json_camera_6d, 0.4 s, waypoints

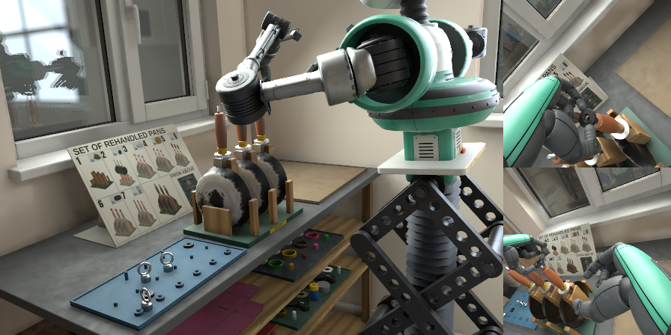R 193 -271 1450, -47 67 -58, -82 -10 56, 21, tips 14 22 125, 15 72 126, 6 43 74, -10 40 66, -22 39 59. L 19 -203 1342, 8 97 24, 69 12 -71, 13, tips 18 -27 106, 18 -66 108, 6 -45 62, -10 -43 56, -22 -42 51. Base. Camera 490, -6 -97 -25
{"right": {"position": [0.193, -0.271, 1.450], "rotation": [-0.320, -0.740, -0.592, -0.821, -0.095, 0.563], "gripper": 0.021, "thumb": [0.014, 0.022, 0.125], "index": [0.015, 0.072, 0.126], "middle": [0.006, 0.043, 0.074], "ring": [-0.010, 0.040, 0.066], "little": [-0.022, 0.039, 0.059]}, "left": {"position": [0.019, -0.203, 1.342], "rotation": [0.715, -0.223, 0.663, 0.694, 0.116, -0.710], "gripper": 0.013, "thumb": [0.018, -0.027, 0.106], "index": [0.018, -0.066, 0.108], "middle": [0.006, -0.045, 0.062], "ring": [-0.010, -0.043, 0.056], "little": [-0.022, -0.042, 0.051]}, "base": [0.000, 0.000, 0.000]}

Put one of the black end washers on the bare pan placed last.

{"right": {"position": [0.193, -0.271, 1.450], "rotation": [-0.322, -0.737, -0.594, -0.822, -0.093, 0.562], "gripper": 0.021, "thumb": [0.014, 0.022, 0.125], "index": [0.015, 0.072, 0.126], "middle": [0.006, 0.043, 0.074], "ring": [-0.010, 0.040, 0.066], "little": [-0.021, 0.040, 0.059]}, "left": {"position": [0.019, -0.196, 1.344], "rotation": [0.714, -0.229, 0.661, 0.694, 0.112, -0.711], "gripper": 0.000, "thumb": [0.017, -0.030, 0.104], "index": [0.018, -0.060, 0.106], "middle": [0.006, -0.045, 0.062], "ring": [-0.010, -0.044, 0.055], "little": [-0.021, -0.041, 0.052]}, "base": [0.000, 0.000, 0.000]}
